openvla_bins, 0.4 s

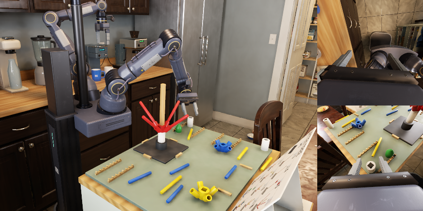R 174 43 1370, 15 84 -52, -98 5 -20, 53. L -368 -420 1683, -2 94 33, 66 26 -70, 110. Base. Camera 580, 2 -94 -33

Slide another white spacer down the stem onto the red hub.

127 149 135 128 126 128 122 128 128 128 128 128 128 255 128 128 128
